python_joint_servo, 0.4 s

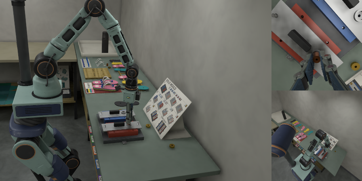R joints -1 34 -11 119 13 27 10, 444 -66 830, 0 -1 -100, 50 87 0, 16. Torso joints 351. Base. Camera 96 -1235 1559, 28 87 -41, 96 -27 8
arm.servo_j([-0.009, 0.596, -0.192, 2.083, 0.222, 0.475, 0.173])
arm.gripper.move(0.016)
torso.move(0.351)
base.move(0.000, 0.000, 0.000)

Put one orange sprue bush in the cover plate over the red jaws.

arm.servo_j([-0.001, 0.617, -0.184, 2.079, 0.228, 0.457, 0.167])
arm.gripper.move(0.008)
